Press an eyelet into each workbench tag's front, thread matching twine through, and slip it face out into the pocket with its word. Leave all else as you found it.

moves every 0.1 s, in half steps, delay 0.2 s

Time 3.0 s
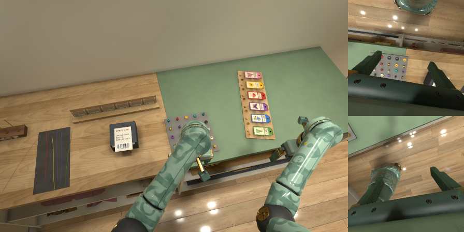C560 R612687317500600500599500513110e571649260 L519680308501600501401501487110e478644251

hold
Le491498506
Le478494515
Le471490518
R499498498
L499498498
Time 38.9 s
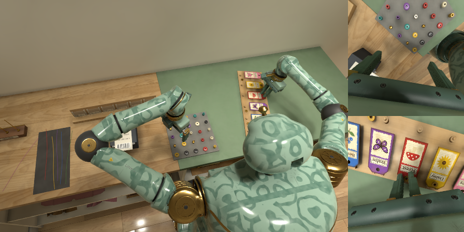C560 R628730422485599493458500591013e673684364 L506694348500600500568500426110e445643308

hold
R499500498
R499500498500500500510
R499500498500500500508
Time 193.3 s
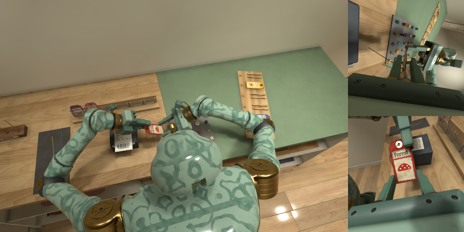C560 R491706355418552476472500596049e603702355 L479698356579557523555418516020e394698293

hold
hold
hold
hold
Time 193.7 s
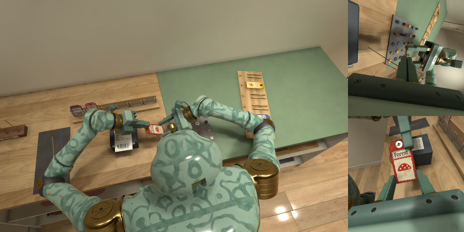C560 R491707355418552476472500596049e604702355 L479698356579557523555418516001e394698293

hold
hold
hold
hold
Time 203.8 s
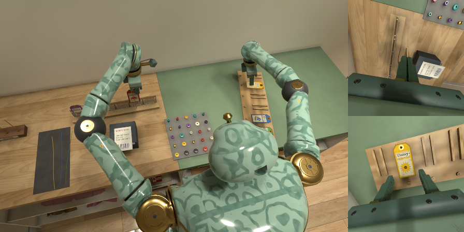C560 R611722442531595499496500400059e623662376 L465686390500600500521500402001e440644323

hold
hold
hold
hold
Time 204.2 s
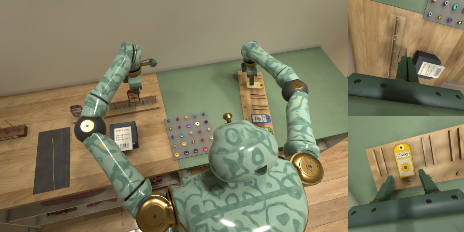C560 R611722442531595499496500400059e623662376 L465686390500600500521500402001e440644323

hold
hold
hold
hold
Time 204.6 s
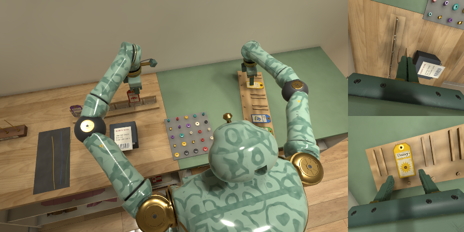C560 R611722442531595499496500400059e623662376 L465686390500600500521500402001e440644323

hold
L498500516501498502500
L496502534500498504500
L496504545500498511500
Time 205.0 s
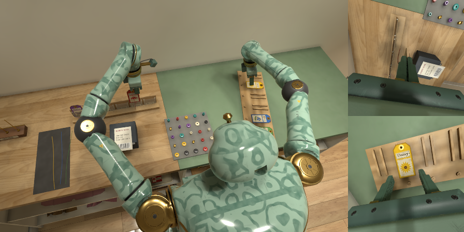C560 R611722442531595499496500400059e623662376 L465686390499600500521500402001e440644323

L498508544500498517500
L502518532502500521500
L505530517501500523500
L509540507499500524500
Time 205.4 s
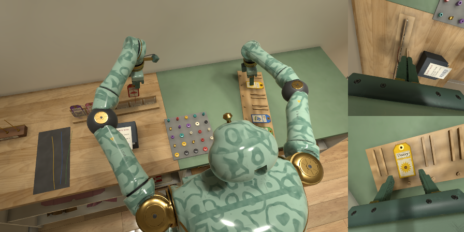C560 R611722442531595499496500400059e623662376 L465688400489599500522503403001e451644331

L510544503498498522500
L509538501499498518500
L504528500500500511500
L501520504
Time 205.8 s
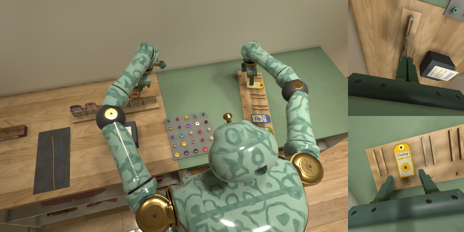C560 R611722442531595499496500400059e623662376 L466697401474596499523505403001e455647334

L500516506500500500500
L500516506
L501520502
L504516500
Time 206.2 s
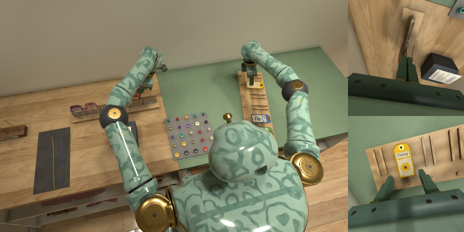C560 R611722442531595499496500400059e623662376 L467701402472596499523505403001e456649335

L506506500502500495500
L502498499503502486500
L490498497504502479500
L488498496503502475500
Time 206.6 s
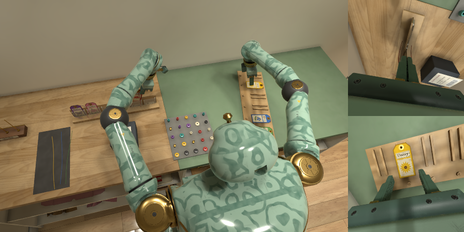C560 R611722442531595499496500400059e623662376 L467704403476597500522505403001e454651335

L488500498502500478500
L488504498501500480500
L490508497500500485500
L493506499501500491500
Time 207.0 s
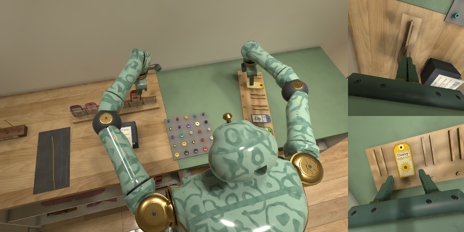C560 R611722442531595499496500400059e623662376 L465704402490600501523503403001e450652333

hold
hold
hold
hold
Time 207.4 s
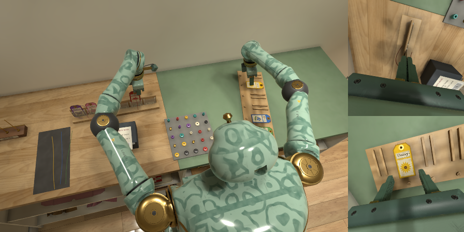C560 R611722441531595499496500400059e623662376 L464705402496600501523502403001e447654331

L497504499499500498500
L497510499499500496500
L497520499499500496500
L497528499500500496500
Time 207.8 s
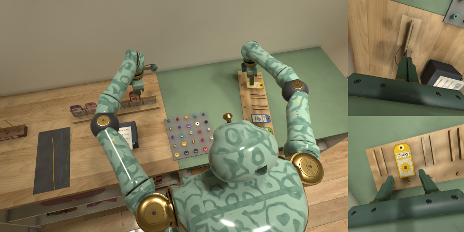C560 R611722442531595499496500400059e623662376 L463706402497600501523501403001e447655332

L497530499
L499526498499500498500
L499520498
L499512498
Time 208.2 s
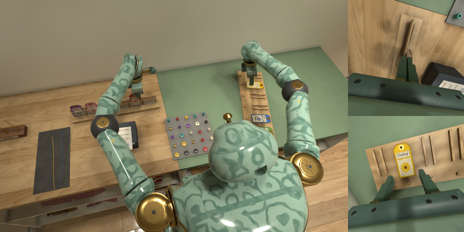C560 R611722442531595499496500400059e623662376 L463712402500600500523500403001e447659331

L499506498
L499502498
hold
hold
hold
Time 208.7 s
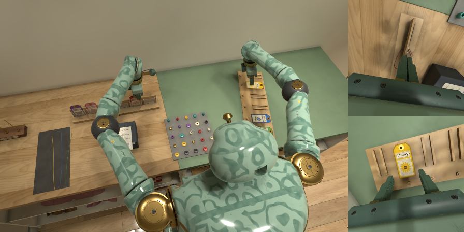C560 R611722441531595499496500400059e623662376 L463714402500600500523500403001e446660331

L500502500500500500514
hold
hold
L501498497
L501490497
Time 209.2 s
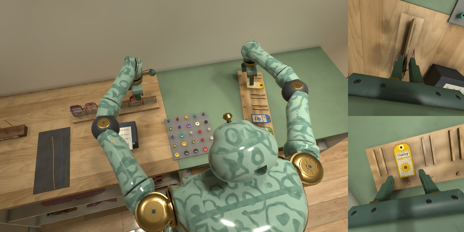C560 R611722442531595499496500400059e623662376 L463714403500600500523500403015e447660332

L499480498
L499466498
L501454497
L492454490500496500500
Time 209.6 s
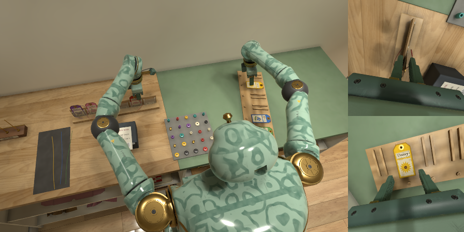C560 R611722442531595499496500400059e623662376 L463711402500600500523500403015e447658331

L473470476500486500500e474490478
L448484456500474500504e447504459
L425490437500462500500e431504439
L414494425500456500500
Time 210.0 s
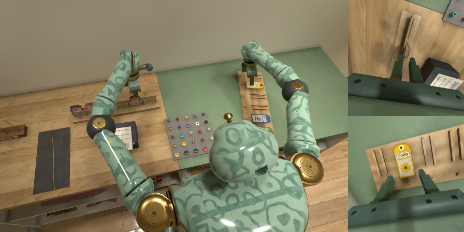C560 R611722442531595499496500400059e623662376 L457704398500600500532500405019e441655327

L410494420500454500500
L407500419498452501505
L408500421497452499500
L408498421499452498500
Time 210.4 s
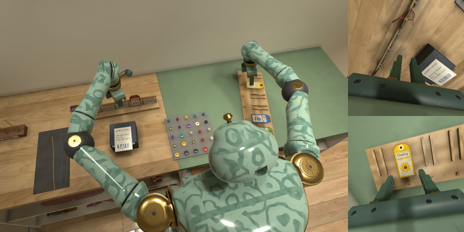C560 R611722441531595499496500400059e623662376 L441703384499600501558501418024e429656315

L407496419500452500500
L409498418500454500505
L407500419498454501500
L408500421498452501503
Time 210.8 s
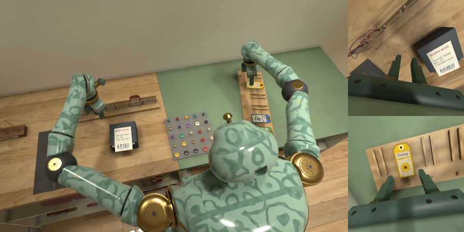C560 R611722441531595499496500400059e623662376 L419703365500600501585500447029e417658293

L408500421498452501500
L408498421500452500500
L408498421500454500500
L408500421500454500505
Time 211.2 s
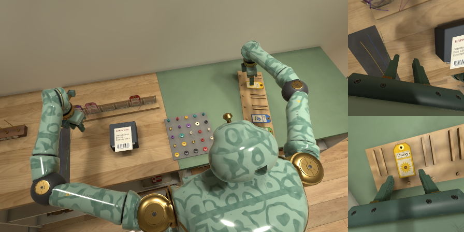C560 R611722441531595499496500400059e623662376 L399703349500600500598500479032e414659278

L410502420498452501500
L411512424498454501500
L417530428498458501500
L434542442501466502503
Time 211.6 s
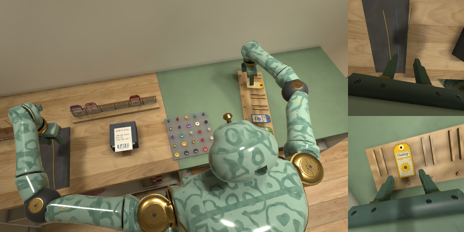C560 R611722441531595499496500400059e623662376 L382703335500600500600499509037e413661271

L459544463501478502500
L480532482499490503500
L493514494
L500502500500500500500
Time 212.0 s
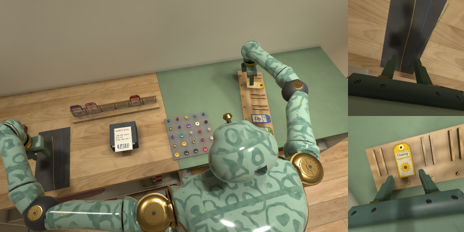C560 R611722441531595499496500400059e623662376 L370713324500600500595500531040e413664266

hold
hold
R502512499 L502518499500502500469
R502526499 L503538501500506500500
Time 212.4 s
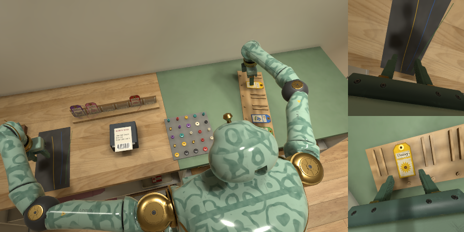C560 R611722441531595499496500400059e623662376 L369713324500600500595500531040e413664266

R502536499 L504556500500508500500
R502536499 L504564500501506502500
R502532499 L501566497
R500526500 L499560498
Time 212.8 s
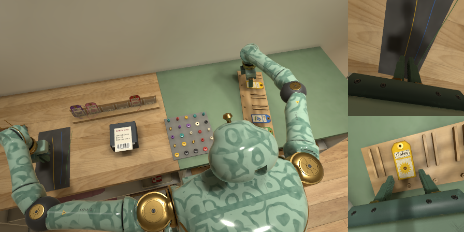C560 R612728442531595499496500400059e622665376 L370724324500600500596500527008e413666265

R500518500 L500546500
R500510500 L500534500
R501504497 L501520497
R501502497500500500481 L501512497
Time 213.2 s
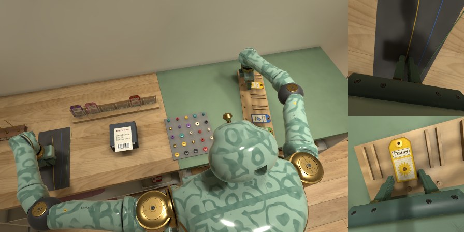C560 R612732442531595499496500400059e622668376 L370734324500600500596500527008e413668266

L499506498
L500504500
hold
L502502499500500500492
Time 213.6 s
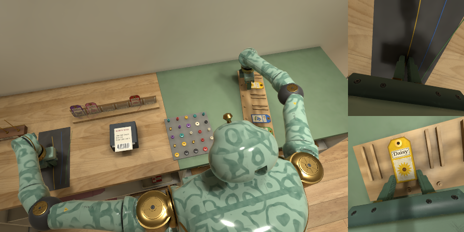C560 R612733442531595499496500400049e622668376 L370737324500600500596500527008e413669266

hold
hold
hold
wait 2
R500492500 L499478498
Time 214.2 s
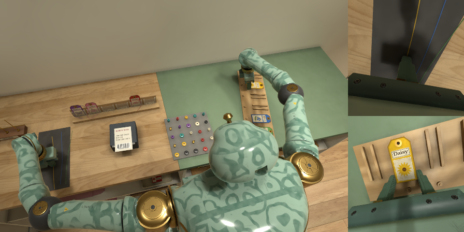C560 R612733442531595499496500400049e622668376 L370737324500600500596500526000e413669266

R500484500 L499452498
R499470498 L500426500
R499462496498498501500 L501412504
R485470484497484503500 L499412507
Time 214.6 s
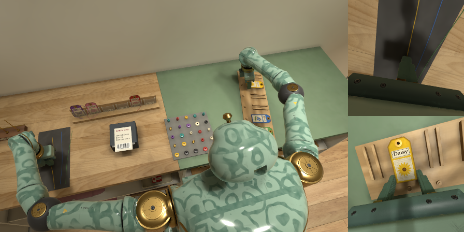C560 R612730442531595499496500400049e622666376 L370728324499600500596500527000e413667265

R466486468494468507500 L497420510
R443492450489448511500 L498434512
R426490433484434515500 L498448512
R416488424483426516500 L496460512
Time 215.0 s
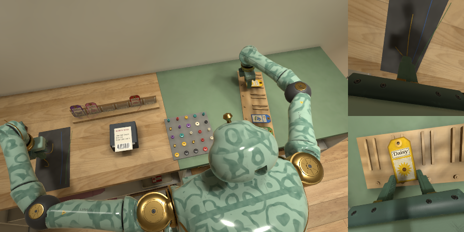C560 R605726436527596501518496402049e629663375 L370711326499600500596500527000e413664268

R413488423483422516500 L497464510
R415490422483422516500 L498468505500502500500
R414490420484422515500 L499470503
R412488421489420515500 L503476501499502498500
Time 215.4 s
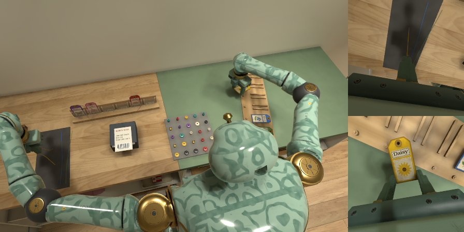C560 R587724420516599502567491427049e634662373 L369703328500600500597500526000e413661271

R413488423493420516500 L507482501499502498500
R413488423495420515500 L515482500500506496500
R412488421497420514500 L524478501502508495500
R412488421498420516500 L538474504501508493500
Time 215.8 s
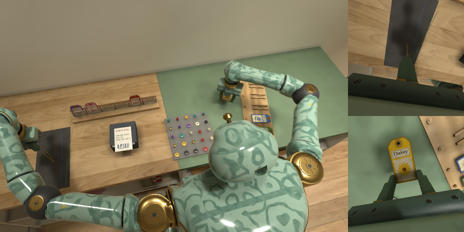C560 R569721404504600503597497476049e633664373 L371699329501600500597499524000e413660272

R415488422500420515500 L552474507500508494500
R415488422501420514500 L568474509500510494500
R415488422506420515500 L581474509500510494500
R414488425510422513500 L592474510501508493500
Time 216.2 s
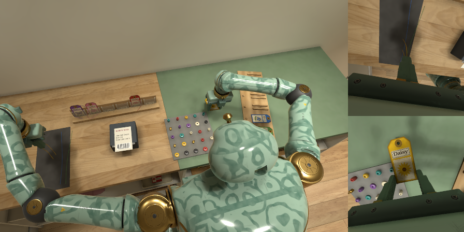C560 R551719388493600503594506533049e626667375 L381694330506600500598495517000e413659270

R416488424512422514500 L602474513501508493500
R415488422514422514500 L609474514501508493500
R416486424515424516500 L612474516500508494500
R416486426515426516500 L614474515499508492500e500488506
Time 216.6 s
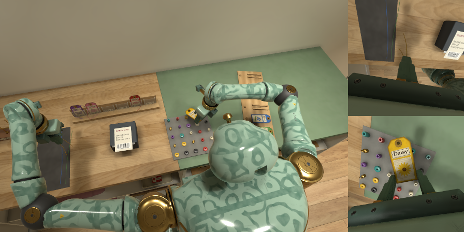C560 R535717374483598504565509575049e618670377 L398689332509600501599491512000e413659267

R422488430514430514500e431532495 L614474515501510491500
R438490443513444512500 L614472515501510491500
R458494459510460509500 L614474515501508491500
R479494480504478505500 L614472517501508493500e503484533
